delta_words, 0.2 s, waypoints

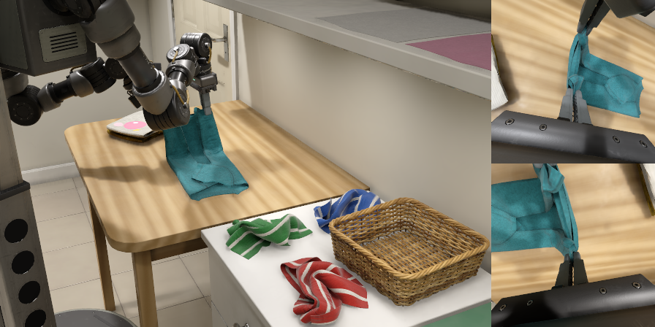R -133 561 1683, 10 99 3, -44 2 90, 5. L -260 563 1622, 52 85 9, 40 -15 -90, 4. Camera 691, -1 40 91, 100 2 0

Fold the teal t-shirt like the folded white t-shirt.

R up 2 near 3 tipaway 0 close 5 L right 1 up 3 near 4 tipaway 0 close 4
